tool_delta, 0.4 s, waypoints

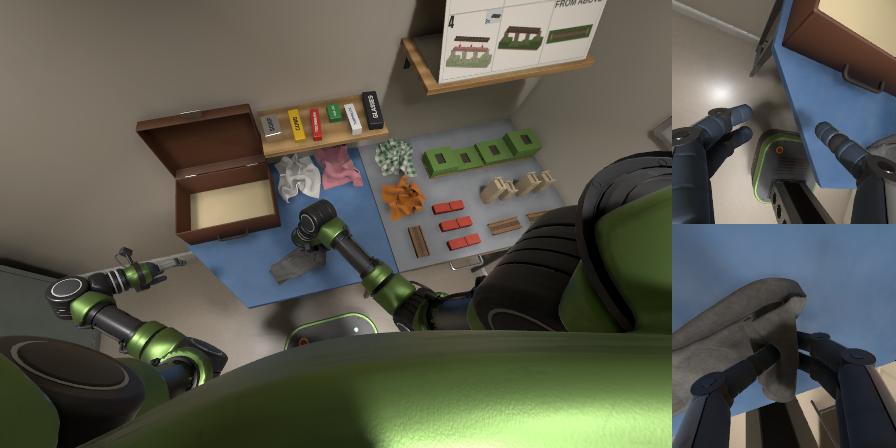R -53 875 309, 26 96 6, 95 -27 18, 8, tips 0 -12 144, 12 13 146, -12 13 146. L -498 817 218, 15 91 39, 87 -31 38, 60, tips 0 39 145, 12 -38 147, -12 -38 146. Base. Camera 939, 0 91 41, 100 0 0

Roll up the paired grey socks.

R497479495466506489492t500506498i500494498m500494498 L500500500500499501501t500500500i500500500m500500500 B500500500
